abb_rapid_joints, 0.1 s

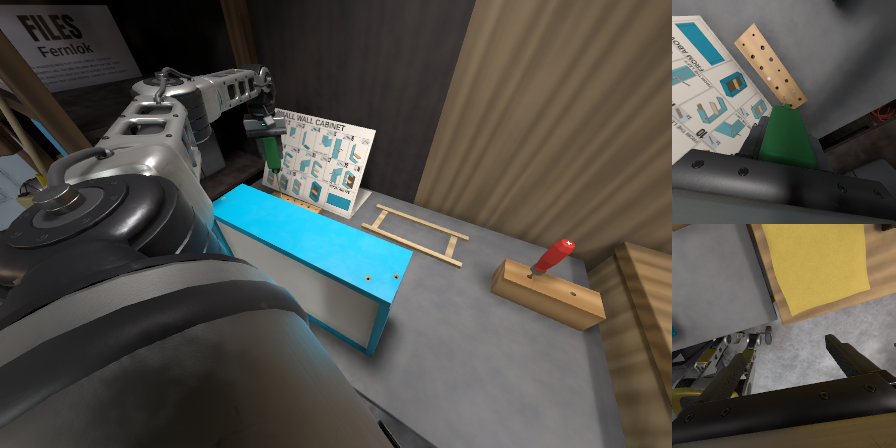R joints 107 74 -84 115 -76 109 29, 359 -329 338, 0 -1 -100, 26 -97 1, 110. L joints 96 76 -102 40 -85 85 -156, 366 699 205, 2 3 -100, -87 49 0, 42. Torso joints 466. Base. Head 50 44. Camera 93 63 543, 46 55 -70, 77 -64 0
T_ROB_R: MoveAbsJ [106.8,73.5,-83.5,114.7,-76.1,108.5,28.7], vmax, fine, tool0;
T_ROB_R: g_MoveTo 109.7;
T_ROB_L: MoveAbsJ [96.3,76.2,-102.1,40.4,-85.2,85.2,-155.5], vmax, fine, tool0;
T_ROB_L: g_MoveTo 41.8;
Set_torso [465.7];
Set_base [0.0,0.0,0.0];
Set_head [49.9,44.1];

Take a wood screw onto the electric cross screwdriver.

T_ROB_R: MoveAbsJ [106.8,73.6,-83.5,114.7,-76.1,108.5,28.6], vmax, fine, tool0;
T_ROB_L: MoveAbsJ [97.0,76.3,-101.9,40.6,-85.8,85.8,-155.4], vmax, fine, tool0;
T_ROB_L: g_MoveTo 31.5;
